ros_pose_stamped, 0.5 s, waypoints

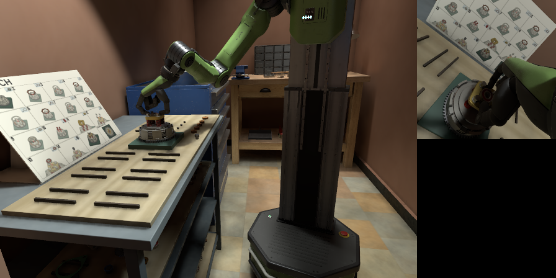R 482 -445 927, -1 -1 -100, 34 -94 1, 19, tips 18 23 107, 18 70 108, 6 45 63, -10 42 56. Base. Camera 1163 129 1121, -84 -46 -31, -47 88 -5
pose: {position: {x: 0.4822, y: -0.4453, z: 0.9271}, orientation: {x: 0.985, y: 0.174, z: -0.004, w: 0.003}}
gripper: {position: 0.0190}
thumb: {thumb_x: 0.0177, thumb_y: 0.0231, thumb_z: 0.1068}
index: {index_x: 0.0179, index_y: 0.0696, index_z: 0.1078}
middle: {middle_x: 0.0063, middle_y: 0.0446, middle_z: 0.0630}
ring: {ring_x: -0.0099, ring_y: 0.0421, ring_z: 0.0561}
base: {forward: 0.0000, left: 0.0000, turn_left: 0.000}

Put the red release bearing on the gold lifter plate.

pose: {position: {x: 0.4819, y: -0.4459, z: 0.9365}, orientation: {x: 0.987, y: 0.158, z: -0.004, w: 0.002}}
gripper: {position: 0.0192}
thumb: {thumb_x: 0.0167, thumb_y: 0.0231, thumb_z: 0.1068}
index: {index_x: 0.0169, index_y: 0.0708, index_z: 0.1078}
middle: {middle_x: 0.0063, middle_y: 0.0439, middle_z: 0.0699}
ring: {ring_x: -0.0099, ring_y: 0.0409, ring_z: 0.0619}
base: {forward: -0.0001, left: 0.0000, turn_left: 0.000}
